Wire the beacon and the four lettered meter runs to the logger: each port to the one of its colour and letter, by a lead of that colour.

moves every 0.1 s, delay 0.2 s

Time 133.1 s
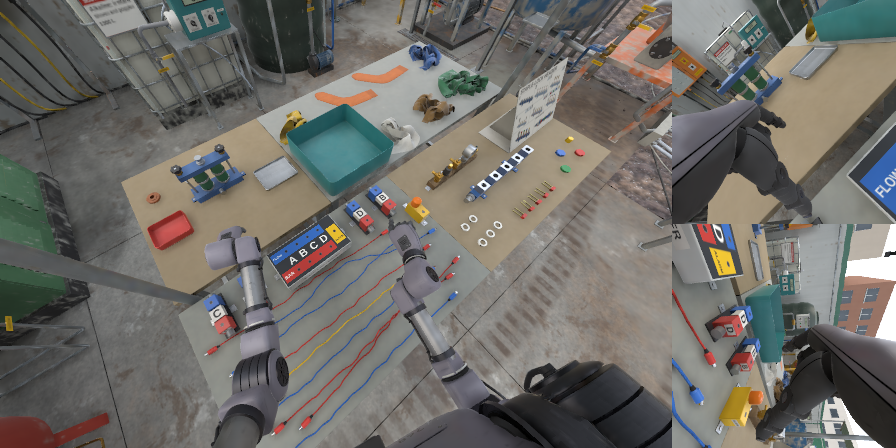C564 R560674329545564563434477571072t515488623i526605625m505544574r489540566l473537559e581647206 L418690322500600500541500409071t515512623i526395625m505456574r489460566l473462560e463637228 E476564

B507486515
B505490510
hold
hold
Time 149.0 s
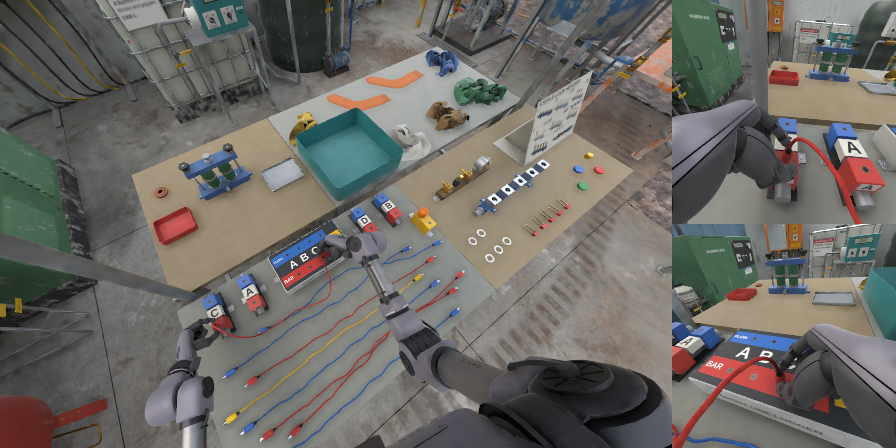C564 R489701314451577460441505581000t511537622i521559625m505545563r488543556l472540551e552649239 L403699254537578550581499441010t515472624i522437626m505456574r489460566l473462559e446642147 E476564

L497501499501500496500t500496500i500501500
L497502498501500495500t500496500
L498501499t500496500
Lt501491497i499513496m500500499l500500499
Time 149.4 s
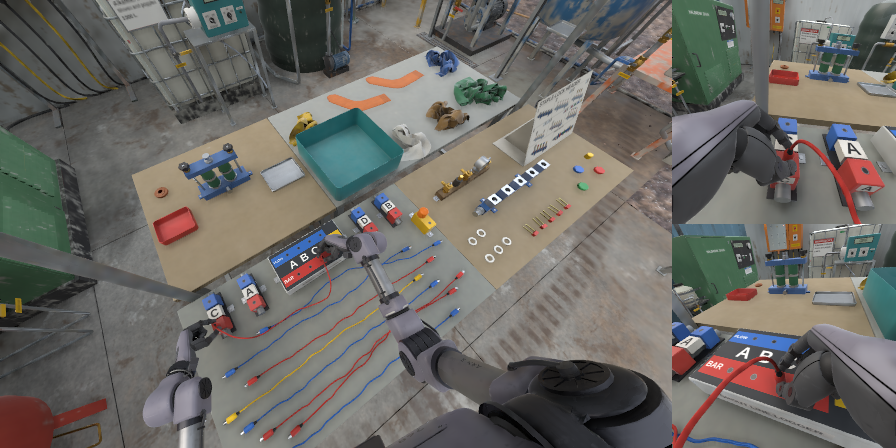C564 R489701314451577460441505581000t511537623i521558625m505545563r488543556l472540551e553649239 L402699254540576551581497441005t515468624i522439626m505456574r489460566l473462559e443641147 E476564

Lt502480492i498526489m500500497r500500497l500500498
L499500501499500497500t504469485i497535481l500500497
L498501501497500493500i497532482m500500497r500500497
Rt510529487i498470484 L498504500496500492500t506468485i497532482m500500497r500500497l500500498
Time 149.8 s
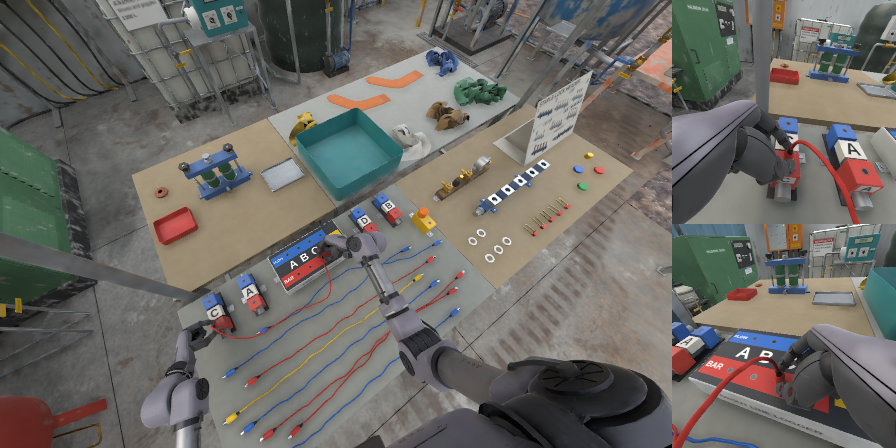C564 R489701314451577460441505581000t511537622i521559625m505545563r488543556l472540551e552649239 L402699254542575551581495441001t513466624i521443625m505456572r489460564l473462557e442641147 E476564

L501509499m500500497l500500498
L504514498m500500497r500500497l500500498
L505517497
L504518496t507469486m500500497r500499497l500499498
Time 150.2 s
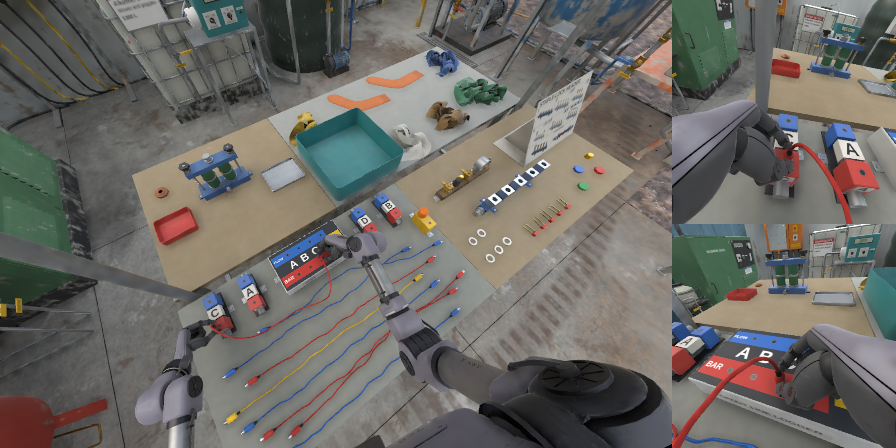C564 R489701314451577460441505581000t511536623i521558625m505545563r488543556l472540551e553649239 L402700254547573549580488441001t512466623i521444625m505456569r489460560l473462555e440641148 E476564

L504517496
L503509496
L500500498t508471487m500500497r500499498l500499498
L499496499
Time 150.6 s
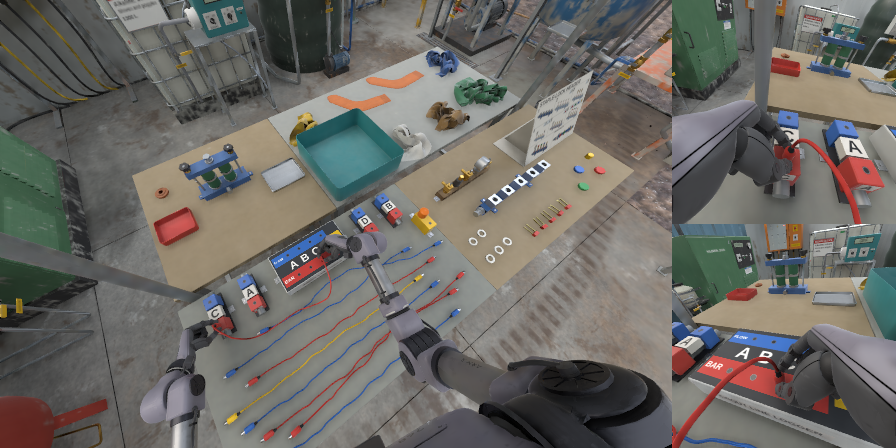C564 R489701314451577460441505581000t511536623i521558625m505545563r488543556l472540551e553649239 L402703255547573549580488441000t510464623i521443625m505456566r488459558l473461553e441641149 E476564

L499496499
L499497499500500500500m500499499r500499499l500499499
hold
hold
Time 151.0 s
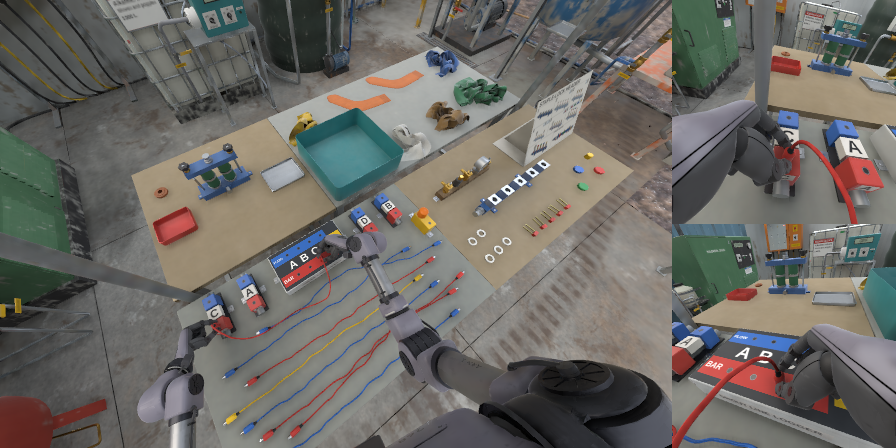C564 R489701314451577460441505581000t511536623i521558625m505545563r488543556l472540551e552649239 L402702255547574548580486442000t509464623i521443626m505456563r488458556l472460551e440641149 E476564

R500500500t505518494i498483493 L499498499t506483494i499519492
R500499500t501502500i500498500 L499499499t501498500i500502500m500501500
R500498500t500499500i500501500 L499498499t500501500i500499500
R500496501 L498496499
R504489506t501499499i500500499 L494490495t500500499i500500499
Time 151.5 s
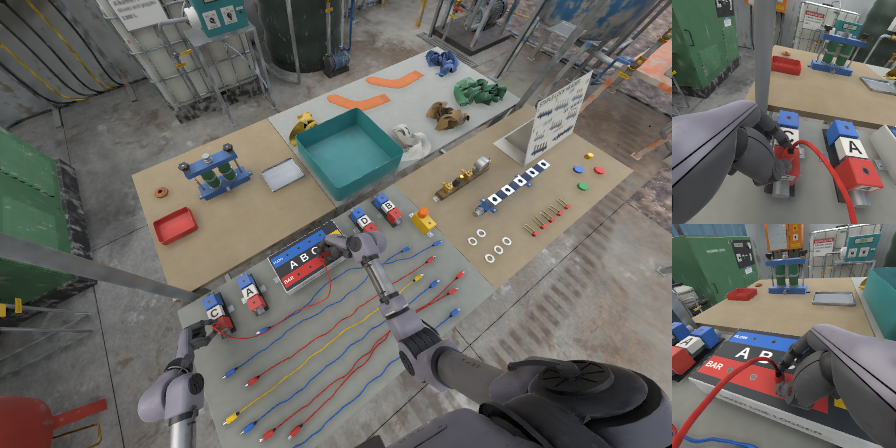C564 R489701314451577460441505581002t511535624i522560626m505545563r488543556l472540551e553649239 L402702255547573549580487442001t509465623i521442626m505456563r488457555l472460551e440641149 E476564

R509480511i500500499 L489481491t500501499i500500499
R511469514t500496500i500504500 L487471489t500504500i500496500
R513463513501500499500t502493501m500499505r500498504l500498504 L487464487499500501500t503507501i501493500m500500505r500502505l500502504
R520467510505503493500m500498507r500497506l500499504 L490467484497500507500t505506501m500500508r500501505l500501504
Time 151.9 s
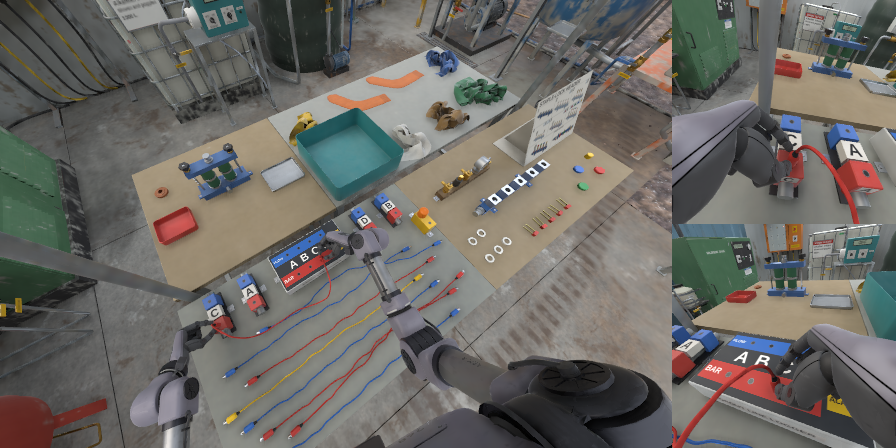C564 R491695317451577460441504581004t511534623i522560625m505545563r488543556l472540551e555649241 L399696252547574549580487442002t509466622i522441625m505456563r488457555l472460551e434636144 E476564

R529477507509505486500t503496501i500502500m500498508r500498507l500499504 L494474479494500514500t505504501m500500509r500500506l500501504
R537491504513507481500m500500506r500499506l500499505 L499486474490500519500t503502501m500500506r500501506l500501505
R540501503515507479500m500501504 L502496473488501523500m500500504
R542507503516507478500t501500500r500499503l500499504 L504503473487502525500r500502504l500501504
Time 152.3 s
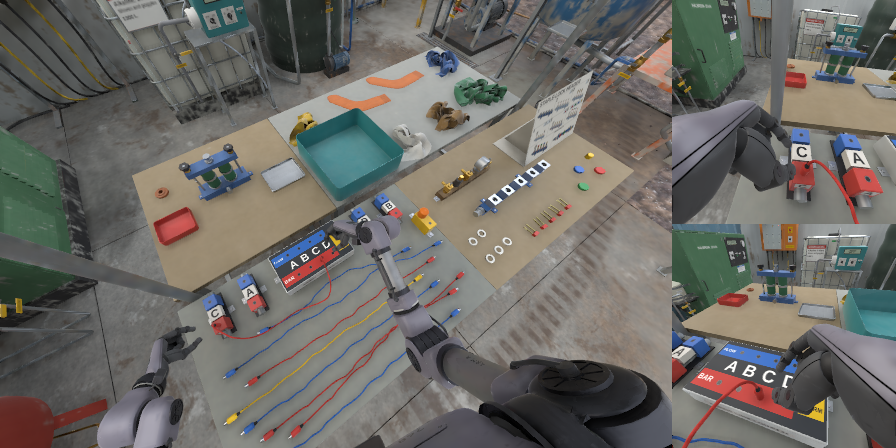C564 R501684321459586469446504584011t514527624i522565625m505543571r489541562l473539555e557650238 L395684245537582543581494442012t514472624i522434625m505457571r488458561l473461555e428627133 E476564

R543510502516507477500 L507507472486502526500t501500500
R544512501515507477500m500500501r500500501 L510510473485503526500
R544514501515507477500 L512511475485503525500
R545515502516507476500 L514513478485503525500
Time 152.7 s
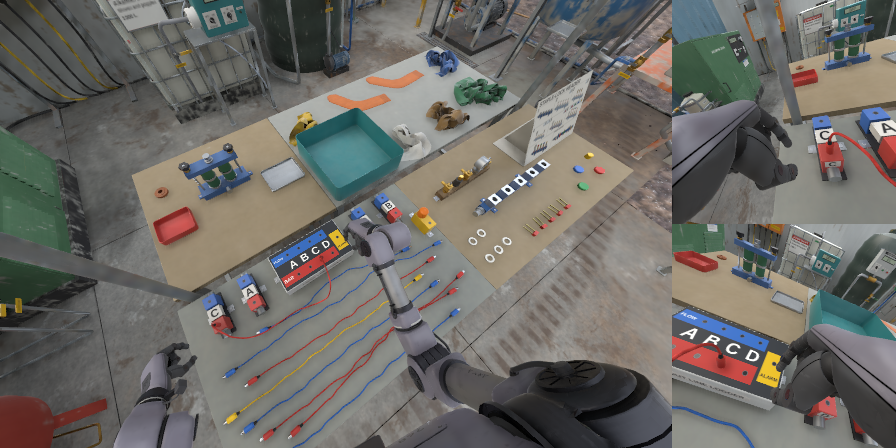C564 R519687323486599493455500590013t515527624i522565625m505544573r489540566l473538559e557650227 L395686233506596526579511440012t515473624i522434625m505457574r489460566l473462560e444631130 E476564

R544516501516506477500 L516514481485504524500
R544517501515506477500 L517515485485504523500
R544518501515506477500 L518516488485505522500
R542518502515505478500 L519516491486505520500
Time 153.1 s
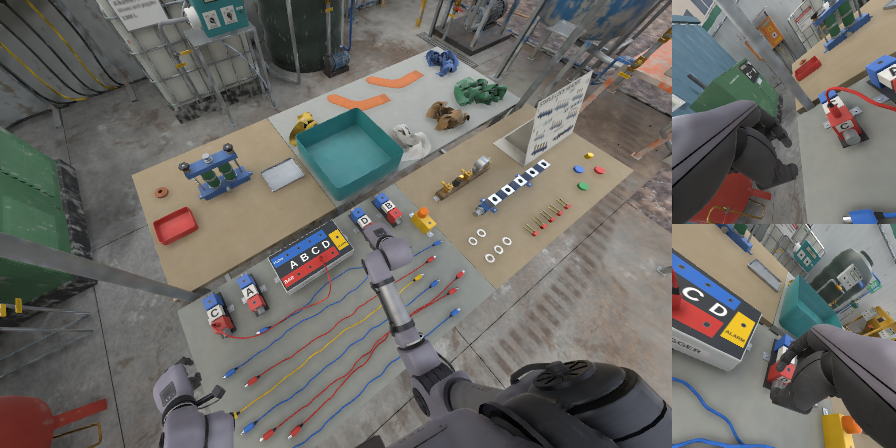C564 R538692325517598514463493593012t515527624i522565625m505544574r489540566l473538560e560650218 L400691223473596505570523432012t515473624i522434625m505457574r489460566l473462560e468636133 E476564

R539518501514504480500 L519516494487505519500
R537518500513504481500 L521517497488505518500
R534519500512504482500 L521519500488505518500
R529519501511503485500 L522521503488506516500
